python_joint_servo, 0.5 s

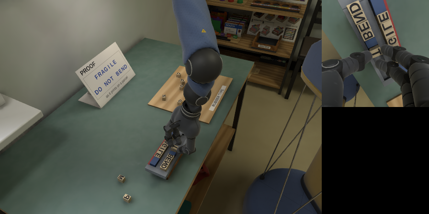R joints 106 12 -119 113 -70 -5 -107, 673 9 89, 18 -13 -97, 42 -89 20, 10, tips 0 -17 176, 15 19 178, -15 10 175. Torso joints 667. Camera 783 595 797, -7 -75 -66, -99 14 -4
arm.servo_j([1.844, 0.205, -2.072, 1.973, -1.222, -0.089, -1.875])
arm.gripper.move(0.010)
arm.move_thumb(0.000, -0.017, 0.176)
arm.move_index(0.015, 0.019, 0.178)
arm.move_middle(-0.015, 0.010, 0.175)
torso.move(0.667)

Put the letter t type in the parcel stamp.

arm.servo_j([1.830, 0.224, -2.067, 1.962, -1.200, -0.075, -1.903])
arm.gripper.move(0.000)
arm.move_thumb(0.000, -0.010, 0.173)
arm.move_index(0.015, 0.007, 0.174)
arm.move_middle(-0.015, 0.011, 0.175)
